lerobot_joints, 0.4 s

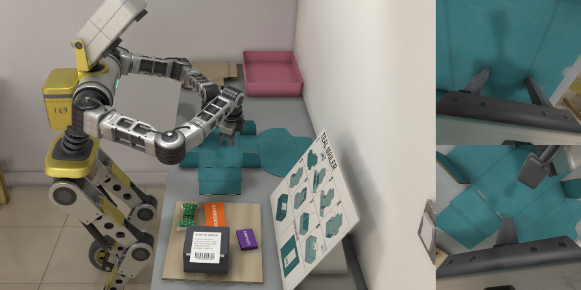R joints 81 33 -74 86 -90 89 -102, 500 -106 101, 1 24 -97, 44 87 22, 0. L joints 72 20 -79 92 74 -96 159, 432 39 15, -2 0 -100, -100 2 2, 79. Torso joints 331. Base. Camera 380 -1558 1001, 4 85 -53, 100 -5 0
{"right_j1.pos": 81.3, "right_j2.pos": 32.6, "right_j3.pos": -74.0, "right_j4.pos": 85.8, "right_j5.pos": -89.8, "right_j6.pos": 89.2, "right_j7.pos": -101.6, "right_grip.pos": 0, "left_j1.pos": 72.1, "left_j2.pos": 19.6, "left_j3.pos": -78.9, "left_j4.pos": 92.4, "left_j5.pos": 74.4, "left_j6.pos": -95.7, "left_j7.pos": 159.2, "left_grip.pos": 72, "t1.pos": 331.3, "forward.pos": 0.0, "left.pos": 0.0, "turn_left.pos": 0.0}

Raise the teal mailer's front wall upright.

{"right_j1.pos": 72.4, "right_j2.pos": 32.9, "right_j3.pos": -76.4, "right_j4.pos": 86.8, "right_j5.pos": -94.6, "right_j6.pos": 78.3, "right_j7.pos": -124.5, "right_grip.pos": 0, "left_j1.pos": 74.3, "left_j2.pos": 21.8, "left_j3.pos": -79.0, "left_j4.pos": 101.8, "left_j5.pos": 76.7, "left_j6.pos": -98.0, "left_j7.pos": 159.9, "left_grip.pos": 73, "t1.pos": 330.0, "forward.pos": 0.2, "left.pos": -0.1, "turn_left.pos": 0.0}
